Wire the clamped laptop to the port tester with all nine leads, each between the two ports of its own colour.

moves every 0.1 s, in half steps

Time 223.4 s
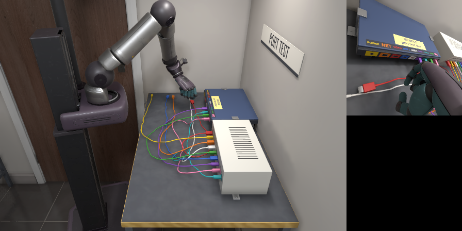C532 R517665558499600502582502443007t518531606i518563608m507544574r490540566l479539559e489547512

R499524564498434498500e511520517
R505526564500434498500
R509526562500436498500
R508524556500444498500
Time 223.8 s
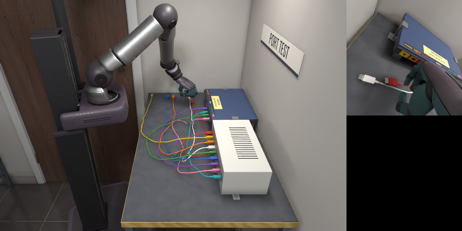C532 R519670570499600500598501479007t518531606i518563608m507544574r490540566l479539559e491550515

R508518548500452498500
R505514534500464498500
R502508522502476498500
R501504512502488498500
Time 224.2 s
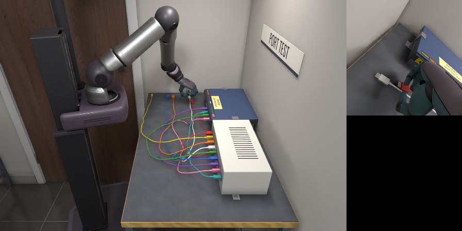C532 R520672576500600500600500500007t518531606i518563608m507544574r490540566l479539559e492553516

R500500504
R500498500500498500500
hold
hold
hold
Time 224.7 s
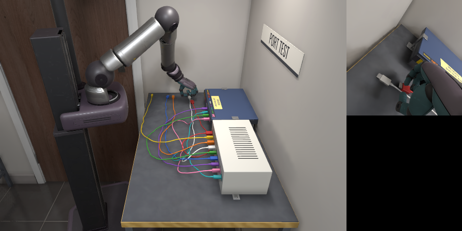C532 R520672576500600500600500501007t518531606i518563608m507544574r490540566l479539559e492553516

R502510506
R507520515500502500500
R510532521
R510536521500504500500t500504500i501495500
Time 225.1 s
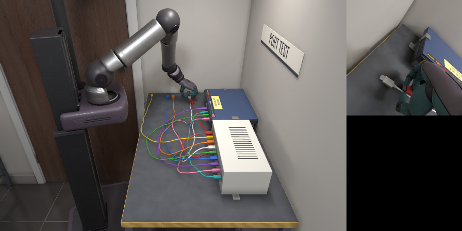C532 R521675579500600500600500500007t518531606i518563608m507544574r490540566l479539559e494556519

R505534516
R503526508t500504500
R500516502i500495500
Rt500502500i500495500
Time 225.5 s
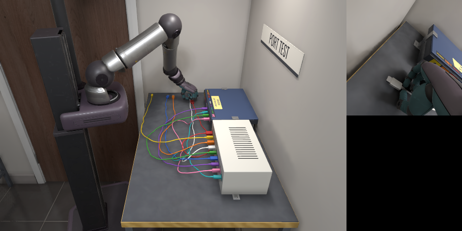C532 R522681581500600500600500499000t518535607i519557608m507544574r490540566l479539559e495561522

hold
Rt500497500i501495500
Rt500500499i500498499
Rt500505497i501495497m500500498r500500497l500500498
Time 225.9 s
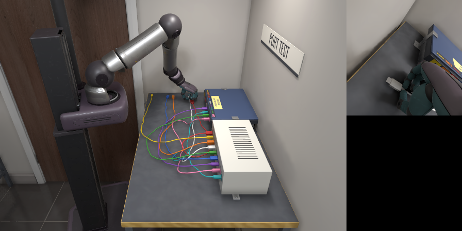C532 R522681581500600500600500499000t518535606i519553608m507544574r490540566l479539559e495561522

Rt501510495i502493495m500500497
Rt501511495i502491495l501500497
Rm500500497r500500497
Rm500500497l501501497
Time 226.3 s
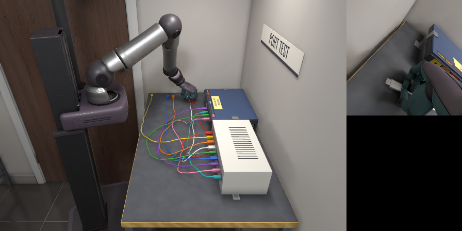C532 R522681581500600500600500499000t518538605i519552607m507544570r490540563l479539557e495561522

Ri502491495m500500497r500500497
R498498496t502510495m500500497r500500497l500500498
R496486496m500500497l500500498
R492470495500502500500m500500497r500500497l500500498
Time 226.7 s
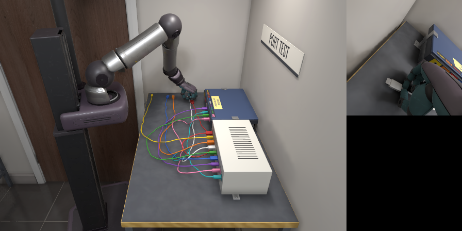C532 R521680581500600500600500499000t517538606i519552607m507544567r491540560l479540554e495561522

R489454487502512498500
R486448477502524498500m500500497r499501498l500501498
R485454463502540500500
R486460451502554500500
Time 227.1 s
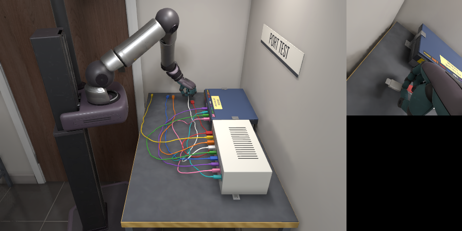C532 R520673579501600501600499490000t517538606i519552607m507544564r490541557l479540552e492555520

R488466443500564500500m500501499r500501499l500501499e493484490
R485468441500568498500
R487468439500568498500
R489472439500568498500r500502499
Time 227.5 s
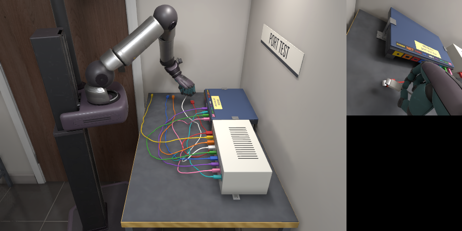C532 R517667568502600501586499450000t517538606i519552607m507545562r490542556l478542551e491552518

R491476438500570498500
R493482440500570498500
R495488440500568498500
R499492440500568498500
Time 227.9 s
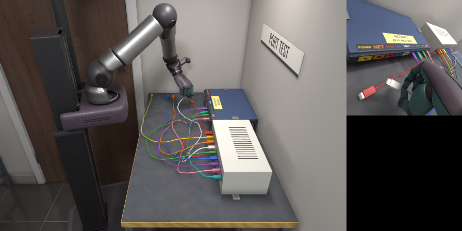C532 R516664559503600500562498422000t517538606i519552607m507545562r490543556l478542551e490551517

R501498438500568500500
R503500440500570500500
R503504440498568500500
R507504441498566498500
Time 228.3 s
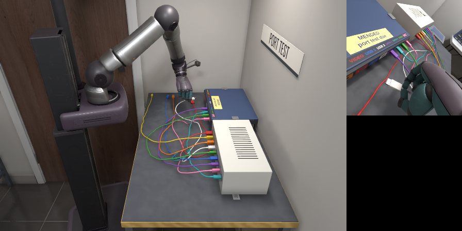C532 R517664547504600498520498402000t517538606i519552607m507545562r490543556l478542551e492552513

R516508449498558498500
R527510458500548498500
R536514473500530500500
R539514485
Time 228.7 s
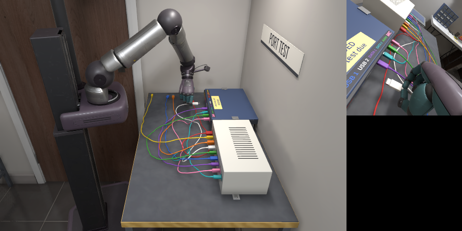C532 R521666540504600497489497401000t517538606i519552607m507545562r490543556l478542551e496555510

R529510492
hold
hold
hold
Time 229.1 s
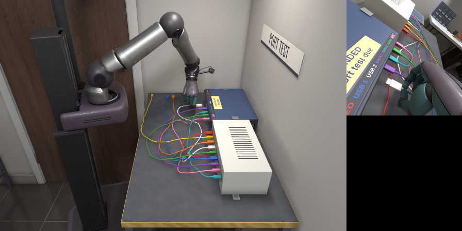C532 R525667539504600496488497401000t517538606i519552607m507545562r490543556l478542551e497557510

R508500499502498500500
R516500501504496500500
R520500498504496500500
R518500499504496500500
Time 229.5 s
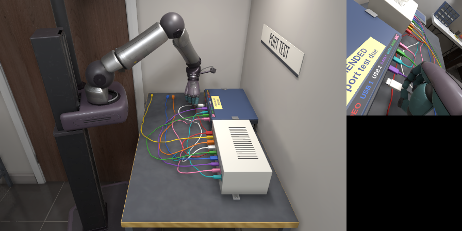C532 R528667539504600498489499401000t517538606i519552607m507545562r490543556l478542551e497558509

R516500497
R514498497
hold
R504498498
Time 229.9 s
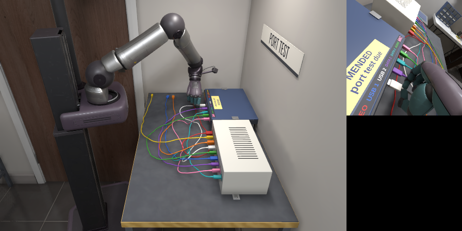C532 R530667539503600499490499400000t517538606i519552607m507545562r490543556l478542551e498558509

hold
hold
R508498499t502517490i503485490m500500501r500500501l500500501
R514498501t504524483i505479483
R522496502i505478482
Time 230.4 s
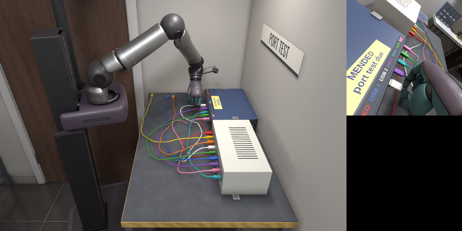C532 R530667540503600499490499400000t517539606i519552608m507545563r490543556l478542551e498559509

R524498500t505524482i506477481
R522496498r499500499
Rt505524482l500500499
Ri506476480
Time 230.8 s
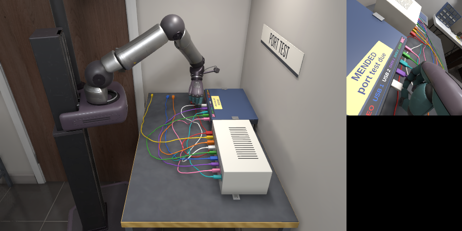C532 R532667540503600499491499400000t517540606i519553608m507545563r490543556l478542551e498560509

R516498497
hold
R514498497
R504498498
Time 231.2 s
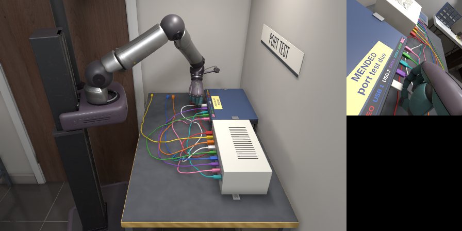C532 R532667540503600499491499400000t517540606i519553608m507545563r489543556l478542551e498560509

R496498496
Rt504518487i504483486m499500502r500499502l501500501
Rt502503497i501497495m500497504r501498507l501498505
Rt501493500i499509499m499499509r500498506l501498508
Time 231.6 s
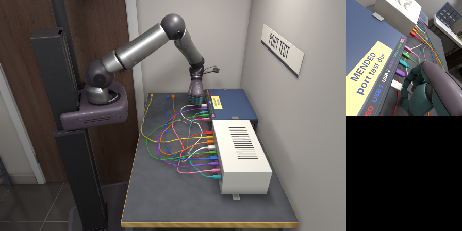C532 R532667540504600499491499400000t517539606i519553607m507543566r490541560l478540553e498559509

Rt501491501i499511500r500499508
Rt501491501i499511501m500501506l500499504
R498496498t501493501i499508501r500499503l500500502
R490480499t500499500i499504501m500500502r500500501
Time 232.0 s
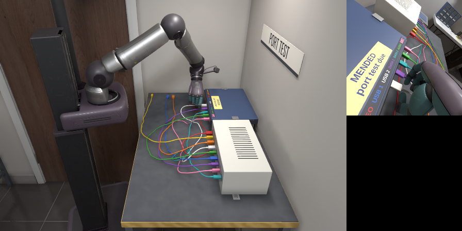C532 R532667539504600499490499400010t518529607i518565608m506544573r490540566l478539559e498559509

R478462502500494500500i499500500l501500501
R471462508500478500500i500498500
R465476515500460502500i500497500
R464492521500444502500t500501500
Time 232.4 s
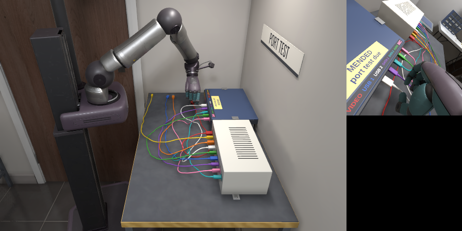C532 R527661541503600499506499400008t518531606i518564608m506543574r490540566l479539560e495553508

R462500527500434502500
R462502529500430500500i500499500
R462504529500428500500
R468506529500428500500
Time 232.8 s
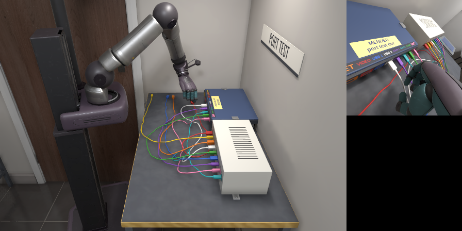C532 R520662547503600500546499411007t518532607i518563608m506543574r490540566l479539560e491549509

R476508528500428502500
R486512529500430502500
R494516529500430502500
R502520528500428500500
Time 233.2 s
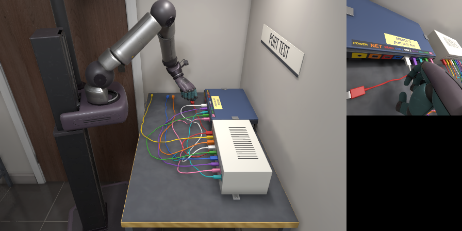C532 R518665552501600501579500439007t518532606i518563608m506543574r490540566l479539560e489546509

R510522527500428500500
R516524529498428500500
R520526529498432500500e515514483
R518524525500438500500
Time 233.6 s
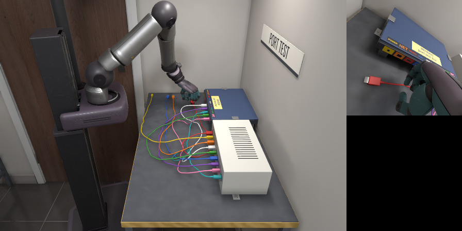C532 R521669558500600500597500478007t518532606i518563608m506543574r490540566l479539560e490547508

R516522521500446500500
R511514515500458500500
R507510512500472500500
R504504506502484500500
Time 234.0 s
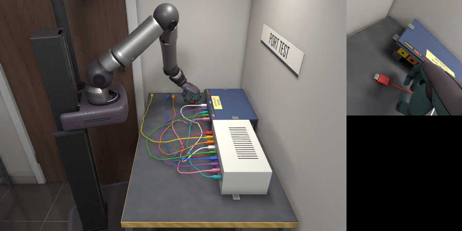C532 R523672561500600500600500502007t518532606i518563608m506543574r490540566l479539560e492549506

hold
hold
hold
R502508506500496500500
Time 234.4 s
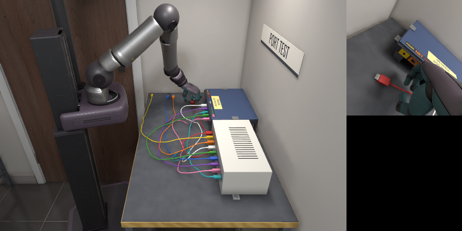C532 R524672561500600500600500504007t518532606i518563608m506543574r490540566l479539560e492549505

R505516516500492500500
R508528525500488500500
R508532527500488498500t500504500i501495500
R508532521500490498500
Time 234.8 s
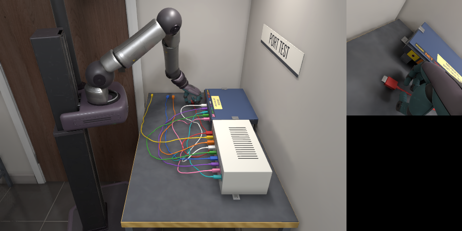C532 R525677565500600500599500510004t518533607i518561608m506543574r490540566l479539560e495553507

R503528512i501495500
R500518504t500502500i501495500
Ri500495500
Rt500502500i500495500
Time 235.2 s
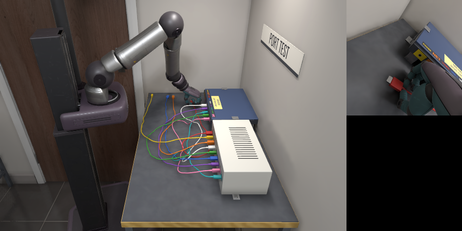C532 R526680566501600500599499512000t518536607i519555608m506543574r490540566l479539560e497557509

Rt500498499i500499499
Rt500502498i501496497m500500499r500500499l500500498
Rt501508495i502491494m500500497r500500497
Rt501511495i502489494l501500497
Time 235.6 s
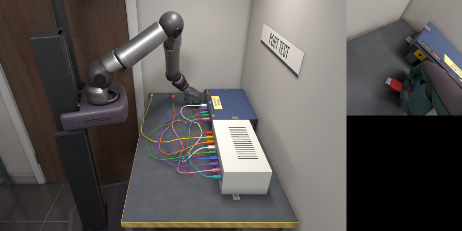C532 R526680566501600500599499512000t518537605i520552607m506544572r490540564l479539558e497557509

Rm500500497r500500497
Rm500500497r500500497l501500497
Rt501510495m500500497
Ri502491495m500500497r500500497l500500498
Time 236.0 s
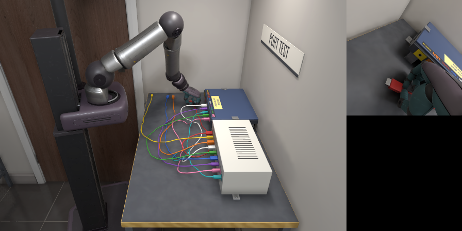C532 R526680566501600500599499512000t518537606i519552607m506544569r490540561l479539555e497557509

R498498498m500500497r500501497l500500498
R492488499m500500497l500500498
R482476497t501511494i502490494m500500497r500501497l500501498
R472462496500506500500
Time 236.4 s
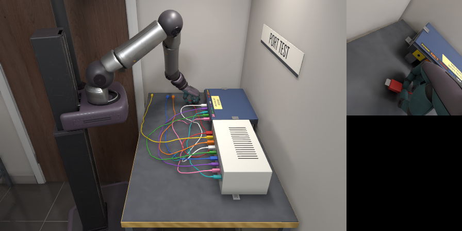C532 R524678566501600500599499512000t517537606i519551607m506544565r490541558l479540553e496555509

R465452495500514500500m500501498r500501498l500501498
R469454492502532500500e480472506
R477462490502548498500e485484513
R483470487502558498500m500501499r499501499l500501499
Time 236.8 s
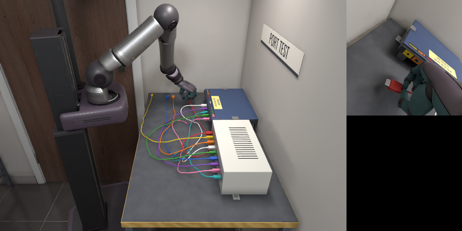C532 R519671565501600501600499491000t517538606i520551607m506545563r490542556l478541551e492550510

R487472485502564498500
R487470485502566496500
R489472485500568496500
R489476485500568496500
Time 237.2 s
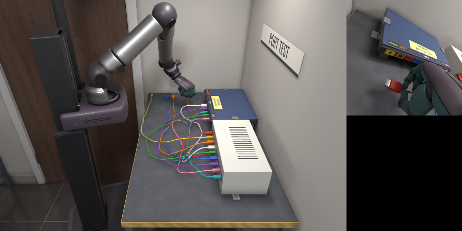C532 R517666563504600501588497453000t517538606i520551607m506545563r490542556l478542551e490549514

R491480485500568498500
R493484485500568498500
R497486484498568498500
R499490484498568496500
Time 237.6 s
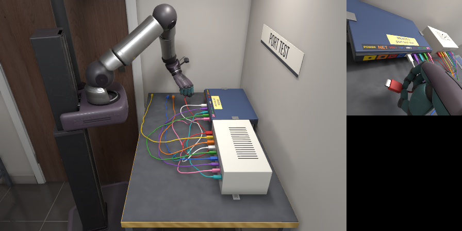C532 R517663560505600498561495421000t517538606i520551607m506545563r490542556l478542551e490551518

R501496486498566496500
R503500484498566498500
R503502486498566498500
R505504486498568498500
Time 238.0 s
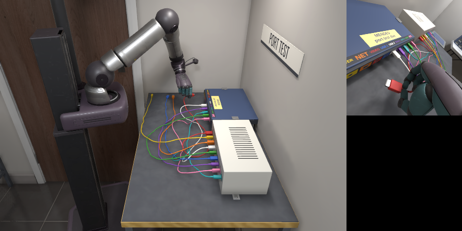C532 R517664558506600495525493403000t517538606i520551607m506545563r490542556l478542551e492556521

R507506485498566498500
R515508487498558498500
R525512488498546498500
R535514491498530500500
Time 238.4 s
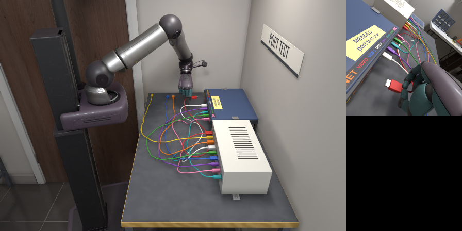C532 R520665556505600492492492401000t517538606i520551607m506545563r490542556l478542551e495562522

R540514495500516500500
R530508496
hold
hold
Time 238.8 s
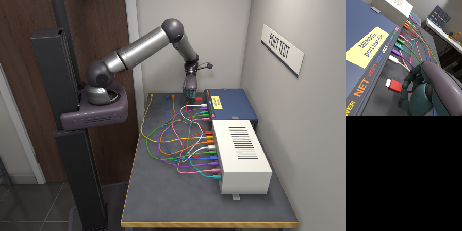C532 R525667556504600491487492401000t517538606i520551607m506545563r490542556l478542551e497566523

hold
R508500497504504502500
R514500497508506505500
R520500496510506505500
R518498497508504505500
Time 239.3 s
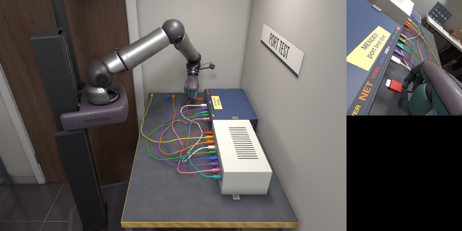C532 R527667556502600495485495401000t517538606i520551607m506545563r490542556l478542551e498566521

R516498497
R514498499
R510498497
hold
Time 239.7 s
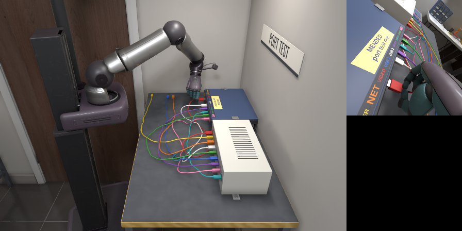C532 R530667556500600497484497401000t517538606i520551608m506545563r490542556l478542551e499567520

hold
R510498499t502513493i502487492l500500501
R516496501t504521486i504481485m500499501r500500501
R524496500t505524483i505478481
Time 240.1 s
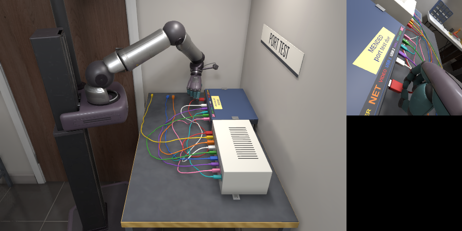C532 R530667556500600497484497401000t516538606i519552608m506545563r490542556l478542551e499568520

R528496500t505525482i505477480r500501500
Rm500500499
R522496496i506476479l501500499
Rt506524481
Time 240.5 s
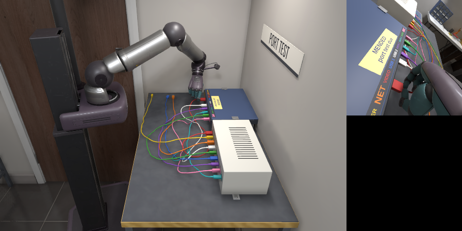C532 R532667556500600497484497401000t516540606i519552609m506545563r490543556l478542551e500569521

hold
R514498497500502498500
hold
hold
R506498496
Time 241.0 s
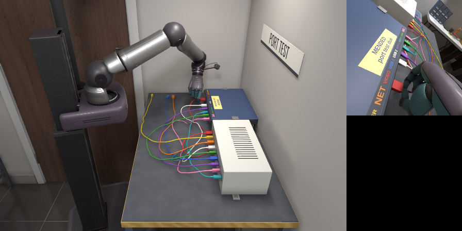C532 R532667556500600496484497401000t516540606i519552609m506545563r490543556l478542551e500569521

R498498494
Rt504518487i504483485m500500502r500499502l500499501
R500498496t503504497i501498495m500499507r500499503l501499503
Rt502493500i499509499m500499510r500498508l501498507
